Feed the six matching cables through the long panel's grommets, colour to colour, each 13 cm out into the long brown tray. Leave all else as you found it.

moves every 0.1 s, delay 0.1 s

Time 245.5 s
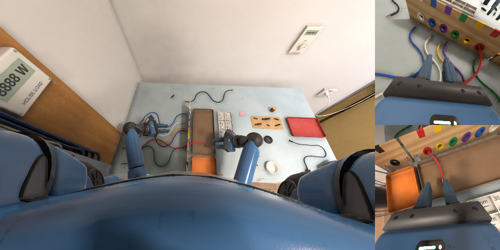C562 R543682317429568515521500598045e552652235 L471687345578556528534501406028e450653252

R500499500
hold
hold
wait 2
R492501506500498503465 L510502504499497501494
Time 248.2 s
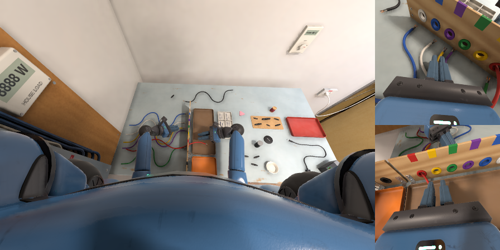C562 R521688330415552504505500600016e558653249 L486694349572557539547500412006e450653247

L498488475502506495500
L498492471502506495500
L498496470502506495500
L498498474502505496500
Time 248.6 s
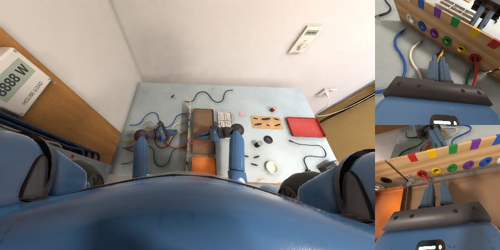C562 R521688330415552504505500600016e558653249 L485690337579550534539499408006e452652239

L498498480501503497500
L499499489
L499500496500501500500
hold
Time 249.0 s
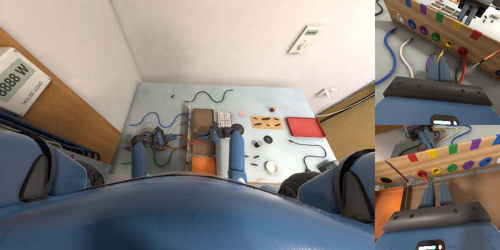C562 R521688330415552504505500600016e558653249 L484690332582548532537500407006e454651236

hold
hold
hold
L508500499
L515501499
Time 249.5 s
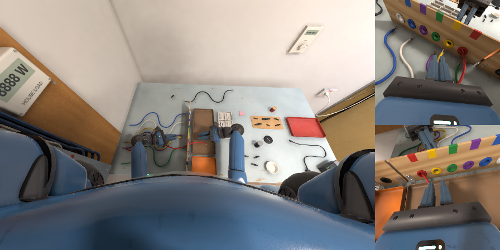C562 R521688330415552504505500600016e558653249 L484690332582548532536500407006e453651235

L518501499
L519500499
L519499498
L519499498
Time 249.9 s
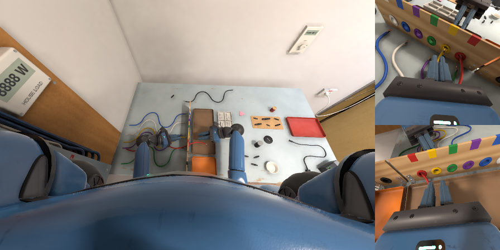C562 R521688330415552504505500600016e558653249 L493690331582548532536500407006e451651233

L518499498
L516499499
L509499499
hold
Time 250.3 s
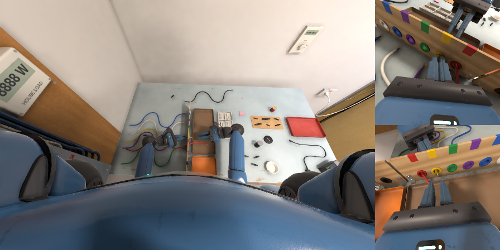C562 R521688330415552504505500600016e558653249 L500690331582548532536500407006e449651233

L500500500
hold
hold
R490501500
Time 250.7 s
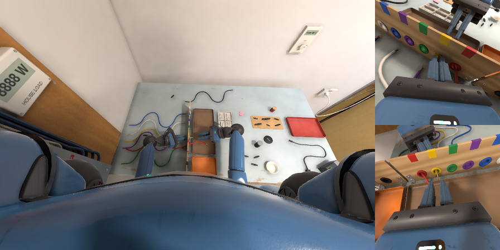C562 R521688330415552504505500600016e558653249 L500690331582548532536500407006e449651233

R480502501
R477504500500500501500
R478505500
R482506500
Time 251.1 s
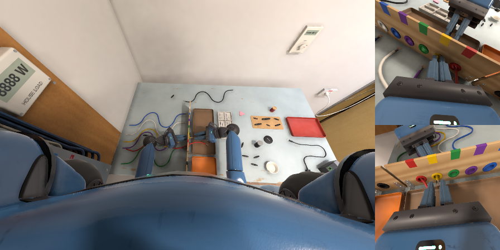C562 R513689330414551504505500600016e558653248 L500690331582548532536500407006e449651233

R488507501
R495505501
hold
hold
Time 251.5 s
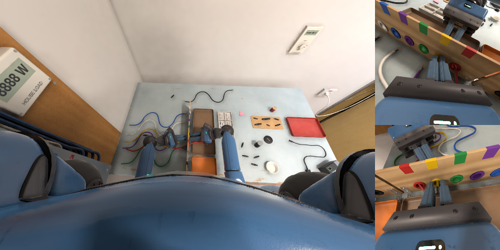C562 R508692330414551504505500600016e558653249 L500690331582548532536500407006e449651233

R500500499501501500484
hold
R500500500500500500500
hold
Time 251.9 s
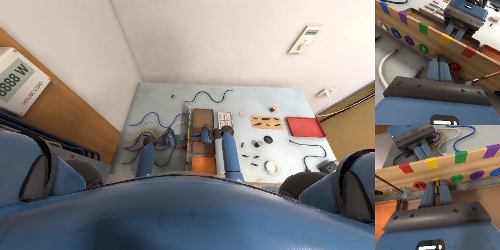C562 R508692330414551505506499600013e558653248 L500690331582548532536500407006e449651233

hold
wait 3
L500500500500500500513
hold
hold
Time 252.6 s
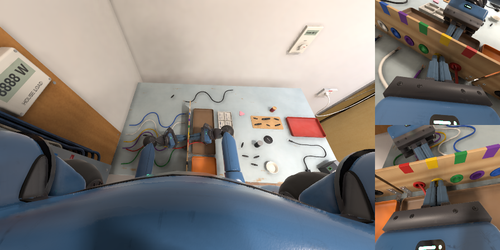C562 R508692330414551505505500600008e558653248 L500690331582548532536500407006e449651233

hold
hold
hold
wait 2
R505500500500500499500 L495495497
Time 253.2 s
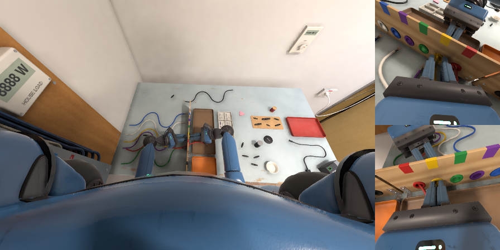C562 R508692330414551505506500600008e558653248 L500690331582548532536500407019e449651233

R514500499500500497500 L485487493500501501500
R522499499499500495500 L474485488500505503509
R528500498499500493500 L465488482499511506500
R533501498499499492500 L459495477498514507500
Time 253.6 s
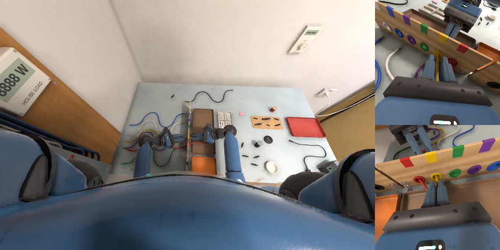C562 R516691330417556505506500600008e558653248 L492685327582551527531501405019e453650232

R537502498499499491500 L457500476498515508500
R537502499500500491500 L461504478499514508500
R534501499500500492500 L467507481499512507500
R529501498499499494500 L477507486498509505500
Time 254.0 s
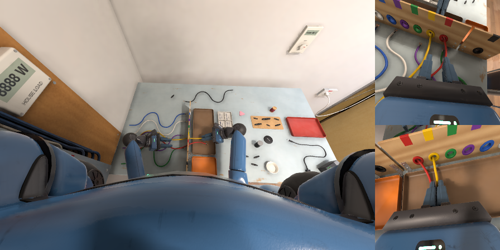C562 R531692329425565505506500600008e558653249 L474686316579560510511501401028e456651236

R523500499 L490503493
R512501500 L498501498
R497503500
R488505500
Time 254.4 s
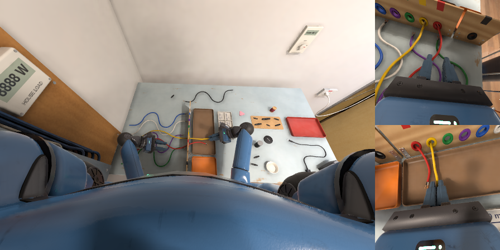C562 R539693329427568503505500600008e559653250 L470687314578563504506500400028e456651238

R486505500
R489503500500500500511
hold
hold
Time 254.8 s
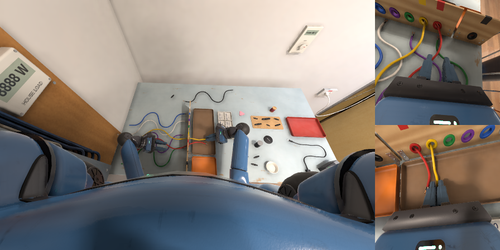C562 R534695329427569503505501600008e558653250 L470687314578563504505500400028e456651238

hold
hold
hold
R502496500
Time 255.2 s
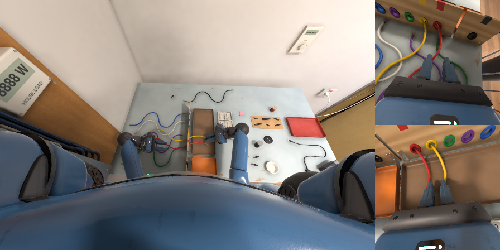C562 R534695329427569503505500600019e558653250 L470687314578563504505500400028e456651238

R506488500
R510482499500500500533
R514479499
R516480499
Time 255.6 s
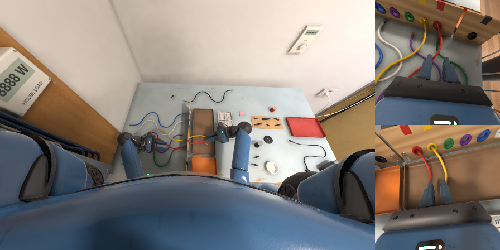C562 R537689329427569503505500600019e559653250 L470687314578563504505500400028e456651238

R515483499
R510488500
R504494500
hold
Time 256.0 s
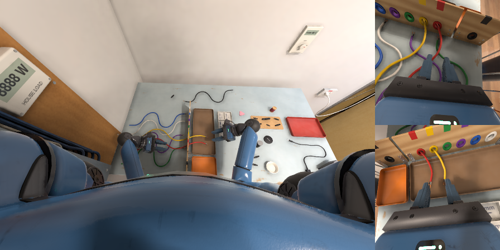C562 R543682329427569503505500600052e559653252 L470687314578563504505500400028e456651238

R500500500
hold
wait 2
R492501511501500503465 L506501511501496499494
R484502523501500506500 L513503522501492498500
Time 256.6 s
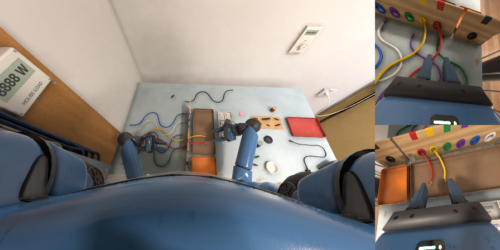C562 R542682331426567504505500600052e560653254 L471687316578562507508501400028e456651238

R479503530500500507500 L518504529500489497500
R476504535500500508500 L520504534501486496500
R474505536501501509500 L520504535501486497500
R473506533501501509500 L519505533501487497500
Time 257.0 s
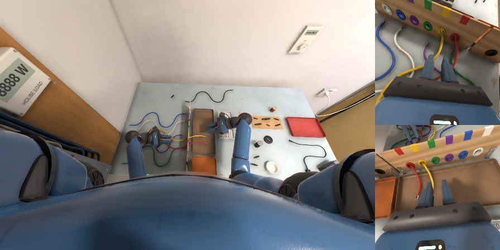C562 R531684345418558504505500600017e562651265 L479689330578559521526500403022e453652240

R475508526501501507500 L515510524501492498500
R479509518501501504500 L510515515
R487505510 L506516508
R496501503 L503513503
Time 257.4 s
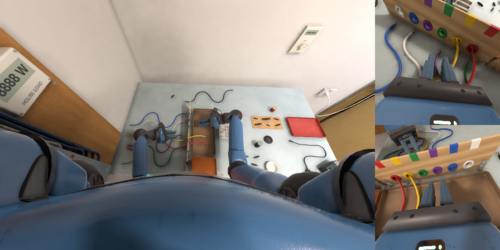C562 R522687354414552505505500600017e561649272 L485695337577557527532500405022e451652243

L501507501
L500502500
hold
L500500500500500500478
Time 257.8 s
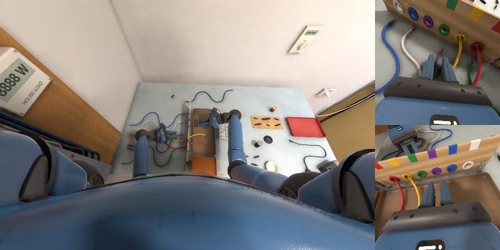C562 R522687354414552505506500600017e561649272 L485697338577557527533500405022e451652244

hold
hold
hold
hold
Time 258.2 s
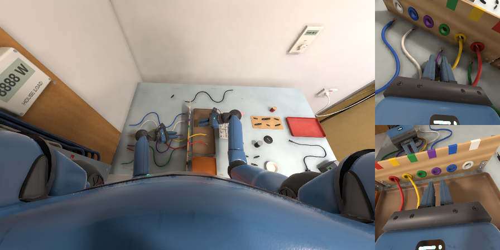C562 R522687354415552505506500600017e561649272 L485697338577557527533500405006e451652244

hold
hold
hold
hold
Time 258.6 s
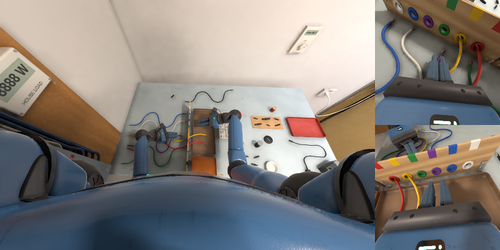C562 R522687354415552505506500600017e561649272 L485697338577557527533500405006e451652244

L500490502
L500480505500499499500
L500476512501499497500
L501477519502498495500
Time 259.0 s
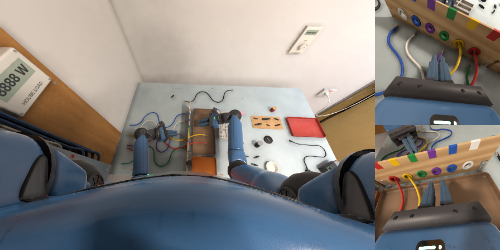C562 R522687354415552505506500600017e561649272 L485690341578555528534500406006e451652245

L502487527502498495500
L502499532501498495500
L502507528501498496500
L502510520501498497500
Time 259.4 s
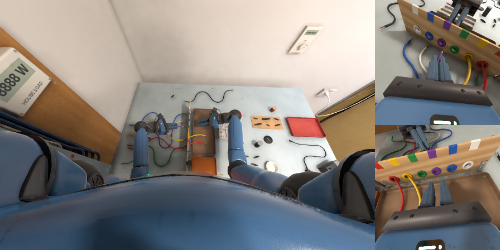C562 R522688354415552505506500600017e561649272 L486689353581549532536500407006e449653255

L501506510
hold
hold
hold
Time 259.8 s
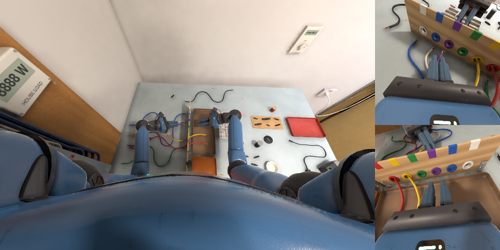C562 R522687354415552505506500600017e561649272 L486690356582548533537500407006e449653258

hold
hold
hold
L507498499
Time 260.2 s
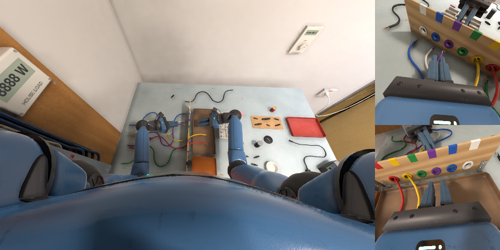C562 R522688354415552505506500600017e561649272 L486690355582548533537499407006e449653258

L514497498
L517498498
L519500498
L519501499
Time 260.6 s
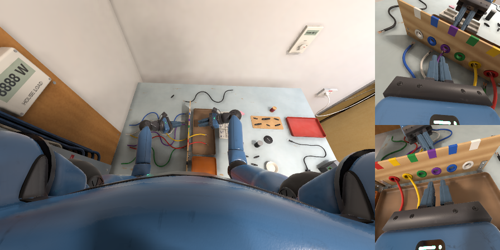C562 R522687354415552505506500600017e561649272 L493690355582548532537500407006e450653256

L518500499
L517500498
L515500499
L509500499
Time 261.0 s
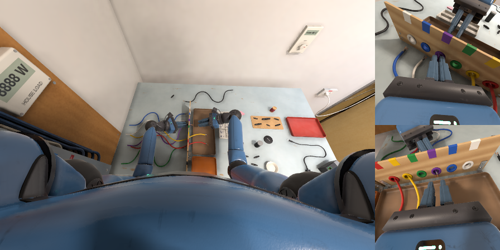C562 R522687354415552505506500600017e561649272 L501690354582548533537500407006e450653256

hold
hold
hold
R498500500
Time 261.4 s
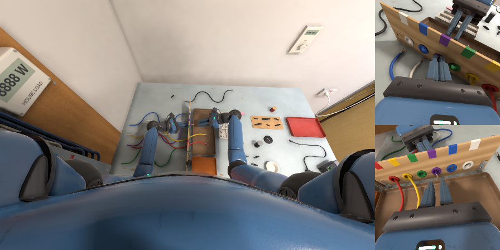C562 R522687354415552505506500600017e561649272 L502690354582548533537500407006e450653256

R490501500
R482503500500499501500
R478504501
R477504501
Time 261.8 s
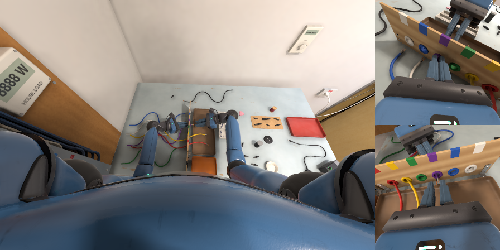C562 R515689354414551504505500600017e560649273 L501690354582548533537500407006e450653256

R482506500
R489508500
R495505500
hold
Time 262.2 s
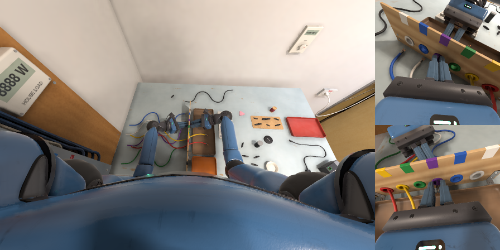C562 R510691354414551504505500600017e558649273 L502690354582548533537500407006e450653256

hold
R500500500500500500484
hold
hold
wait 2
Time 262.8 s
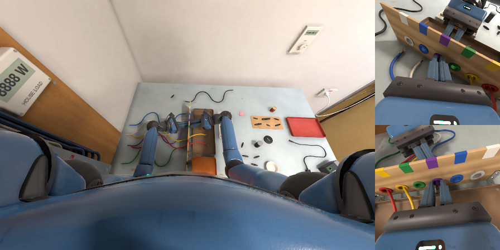C562 R510692354414551504505500600008e558649273 L502690354582548533537500407006e450653256

hold
hold
hold
L500500500500500500513
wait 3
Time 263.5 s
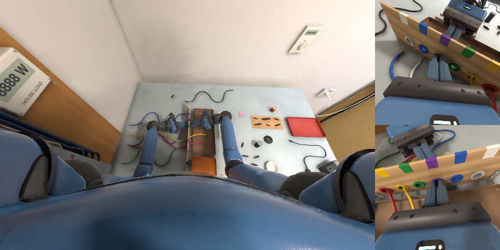C562 R510692354414551504505500600007e558649273 L502690354582548533537500407018e450653256

hold
hold
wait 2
R505500499500500499500 L496495498
R514500499500500497500 L488488494
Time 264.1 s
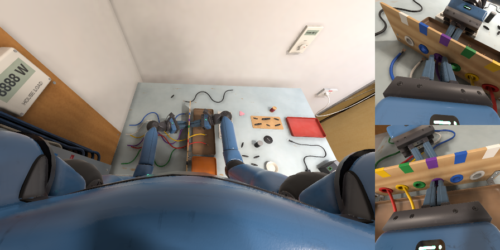C562 R510692354414551504505500600007e558649273 L501689354582548533537499407019e450653255

R522500499500500495500 L481485486500502501509
R529500499499500493500 L476488476500505503500
R534500498499500492500 L473493468499508504500
R539501498500500491500 L473497463499510505500
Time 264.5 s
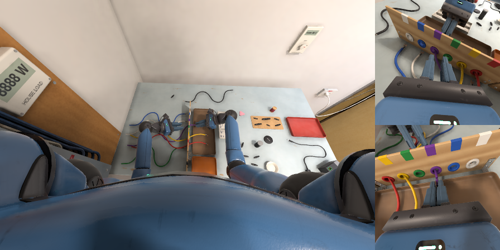C562 R522692354419559504505500600006e561649272 L491684344582551527531500405028e451653249

R540502498499500491500 L474499460499510505500
R537501498499500492500 L474501459499511506500
R530501499500500494500 L474503460499511506500
R523501499 L475504462498510505500
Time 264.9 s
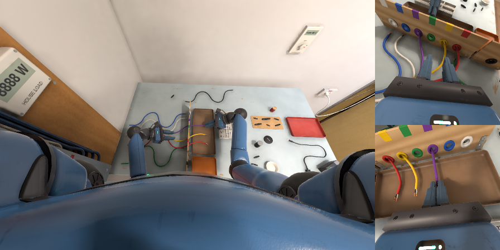C562 R538692353426568504505500600006e563649273 L478684327580558514516501401028e453652242

R512501499 L478506467498509504500
R497504500 L481507473499508504500
R488507501 L487506481499506503500
R487509501 L494503491
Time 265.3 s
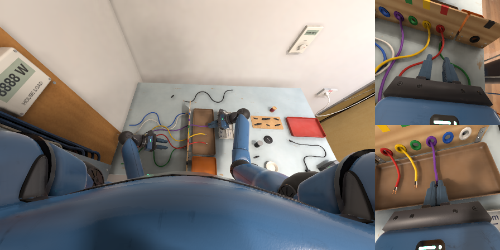C562 R538694353427568504505500600006e563649273 L470687315578562504505500400028e456652239

R490507500500500500513
hold
hold
R500500500
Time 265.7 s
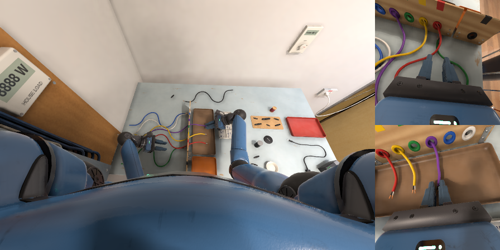C562 R536696353427568504505500600019e563649273 L470687314578563503504500400028e456652239

hold
hold
hold
hold
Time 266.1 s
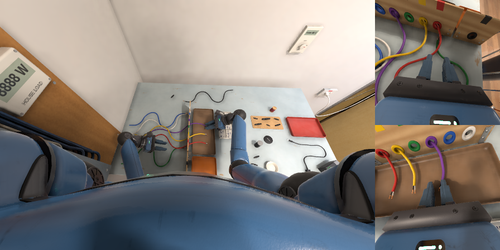C562 R536696353427568504505500600019e563649273 L470687314578563503504500400028e456652239

R502495500
R506486500
R510479500500500500533
R513476499
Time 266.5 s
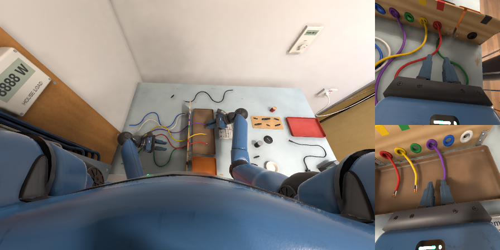C562 R538691353427568504505500600019e563649273 L470687314578563503504500400028e456652239

R515477499
R516480499
R512486499
hold
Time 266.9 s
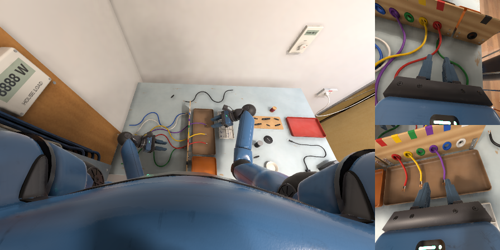C562 R545682353427568504505500600052e565648274 L470687314578563503504500400028e456652239

hold
R500500500
hold
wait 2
R490501494500500502464 L509502506500492501487
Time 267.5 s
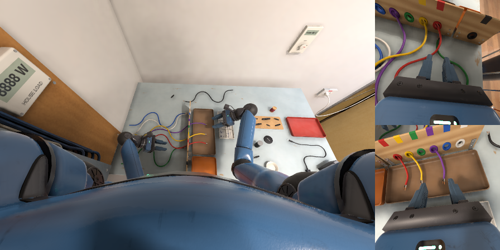C562 R545682353427568504505500600052e565648274 L470687314578563503504500400028e456652239

R480503489500500505500 L517504512500485501500
R474504486500500508500 L520505513501483500500
R471504484501500509500 L519505514501482500500
R470505484501500509500 L518507513500484500500
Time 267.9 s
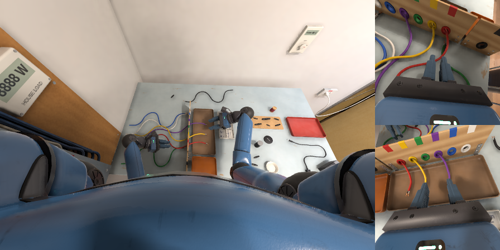C562 R536684348421562504505500600031e562650267 L477689319575563520525500403015e456650230

R470507486500500509500 L516510512500488499500
R473508490500500507500 L512513508501493499500
R479508493500500504500 L507514503501497500500
R488505497 L506509494
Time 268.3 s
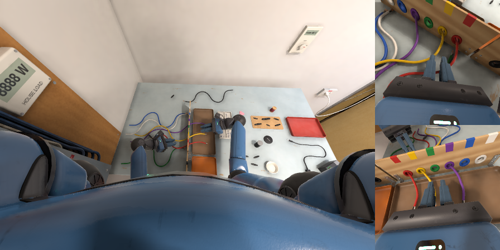C562 R523687342415552504505500600016e560652261 L483694323571563531539500408015e454649227

R497501499 L507503485
L508499481
L508500483
L505504490
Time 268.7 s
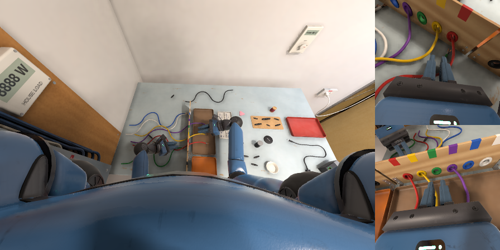C562 R521688342415552504505500600016e560652261 L486695317571563531540501408015e453647220

L501507497
L500505500
L500502500
hold
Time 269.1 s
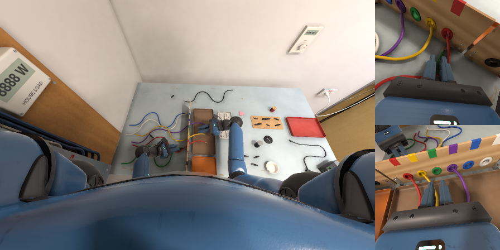C562 R521688342415552504505501600016e560652260 L487697316571563531540501408015e453646219

L499500499500500500485
hold
L500500500
hold
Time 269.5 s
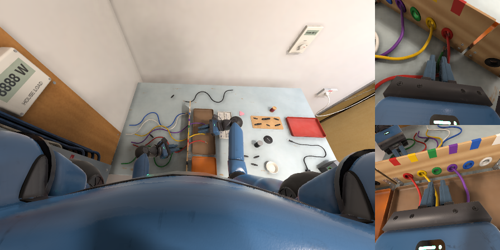C562 R521688342415552504505501600016e560652261 L487697316571563531540501408015e453646219

hold
hold
hold
hold
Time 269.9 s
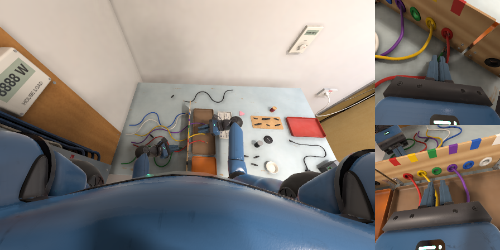C562 R521688342415552504505501600016e560652261 L487697316571563531540501408006e453646219

L498493507
L496485513
L497478516500501499500
L499475519501502497500
